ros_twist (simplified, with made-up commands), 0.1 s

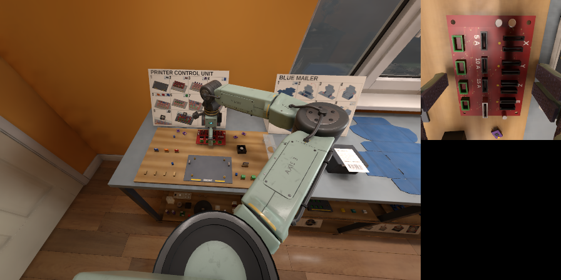R 742 36 38, 0 0 -100, 100 1 0, 112. Base. Head 4 48. Camera 235 5 568, 67 5 -74, 7 -100 0

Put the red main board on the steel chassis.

twist: {linear: {x: -0.003, y: 0.004, z: -0.050}, angular: {x: 0.00, y: 0.00, z: 0.00}}
gripper: {position: 0.112}
cmd_vel: {linear: {x: 0.000, y: 0.000}, angular: {z: 0.00}}
head: {pan: 0.00, tilt: 0.00}
